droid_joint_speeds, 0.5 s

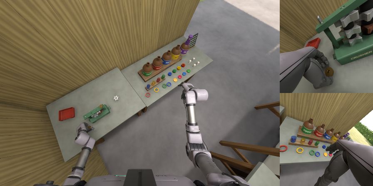R joints 5 15 100 13 -68 3, 514 -351 219, 0 0 -100, 100 0 0, 96, tips 15 -12 123, 26 105 124, 5 106 125, -16 106 122, -40 102 103. L joints -31 21 83 -27 -35 84, 234 480 29, 0 0 -100, -65 -76 0, 38, tips 14 -21 124, 23 -74 125, 5 -73 125, -13 -68 122, -33 -69 109. Torso joints 706. Base. Camera 216 0 954, 36 0 -93, 0 -100 0

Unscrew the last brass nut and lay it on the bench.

[0.00, 0.00, 0.00, 0.00, 0.00, 0.00, 0.00, 0.000, 0.000, 0.000, 0.000, 0.000, 0.000, 0.000, 0.000, 0.000, 0.000, 0.000, 0.000, 0.000, 0.000, 0.000, -0.36, 0.38, 0.89, 0.41, -0.44, -0.26, 0.55, 0.000, -0.003, 0.002, 0.000, 0.002, 0.002, 0.000, 0.002, 0.002, 0.000, -0.007, 0.000, 0.001, -0.005, -0.002, 0.000, 0.000, 0.000, 0.000]
